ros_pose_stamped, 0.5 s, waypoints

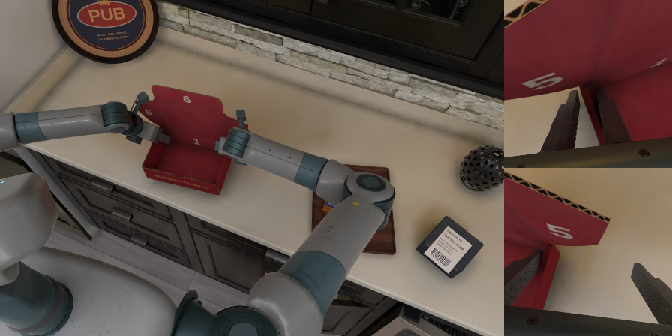R 688 -69 84, 48 8 -87, 13 -99 -1, 128. L 689 217 57, 44 -17 -88, -22 -97 8, 26. Base. Camera 14 -276 1151, 50 14 -85, 26 -96 -1
right_pose: {position: {x: 0.6881, y: -0.0695, z: 0.0835}, orientation: {x: -0.966, y: -0.062, z: -0.251, w: 0.023}}
right_gripper: {position: 0.1280}
left_pose: {position: {x: 0.6887, y: 0.2171, z: 0.0566}, orientation: {x: 0.966, y: -0.096, z: 0.232, w: 0.063}}
left_gripper: {position: 0.0257}
base: {forward: 0.0000, left: 0.0000, turn_left: 0.000}

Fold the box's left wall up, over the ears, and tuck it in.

right_pose: {position: {x: 0.6957, y: -0.0781, z: 0.0663}, orientation: {x: -0.969, y: -0.064, z: -0.236, w: 0.017}}
left_pose: {position: {x: 0.6929, y: 0.2237, z: 0.0369}, orientation: {x: 0.969, y: -0.094, z: 0.220, w: 0.068}}
left_gripper: {position: 0.0220}
base: {forward: 0.0001, left: 0.0000, turn_left: 0.000}
